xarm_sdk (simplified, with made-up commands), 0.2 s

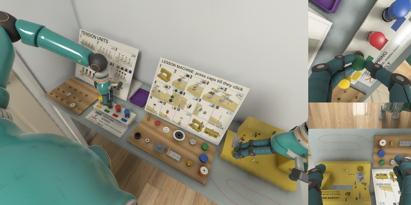R 355 -467 245, 0 0 -100, 0 100 0, 126, tips 0 -75 146, 12 74 147, -12 74 147. L 439 178 73, 0 0 -100, -88 -48 0, 16, tips 0 17 145, 12 -16 146, -12 -16 147. Base. Camera 78 -225 656, 61 25 -75, 44 -90 6
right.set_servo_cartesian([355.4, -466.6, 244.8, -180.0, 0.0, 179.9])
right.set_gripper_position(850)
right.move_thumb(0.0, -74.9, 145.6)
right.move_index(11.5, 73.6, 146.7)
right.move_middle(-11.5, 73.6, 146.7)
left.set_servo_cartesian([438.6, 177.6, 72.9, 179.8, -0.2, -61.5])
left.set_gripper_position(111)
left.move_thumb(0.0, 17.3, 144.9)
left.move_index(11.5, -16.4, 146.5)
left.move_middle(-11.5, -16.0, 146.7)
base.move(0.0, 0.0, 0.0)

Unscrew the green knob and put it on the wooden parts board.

right.set_servo_cartesian([355.3, -466.5, 244.9, -180.0, 0.0, 179.9])
left.set_servo_cartesian([438.6, 177.6, 72.9, 179.7, 0.2, -33.5])
left.set_gripper_position(11)
left.move_thumb(0.0, 6.2, 140.6)
left.move_index(11.5, -6.9, 143.5)
left.move_middle(-11.5, -5.5, 143.1)
